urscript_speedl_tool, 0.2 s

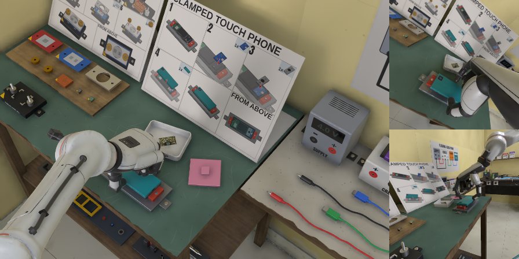R -152 1009 663, -4 100 4, 64 -1 77, 34, tips 19 29 163, 22 105 165, 9 63 90, -14 60 80, -32 59 73. Camera 1050, 0 78 62, 100 0 0

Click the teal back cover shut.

speedl(in_tool([0.000, 0.000, -0.012, 0.01, -0.19, 0.00]), a=5)
rq_move(187)
set_thumb([0.003, -0.007, 0.006])
set_index([0.000, 0.006, 0.001])
set_middle([0.000, -0.001, 0.026])
set_ring([0.000, -0.007, 0.023])
set_little([0.005, -0.014, 0.023])
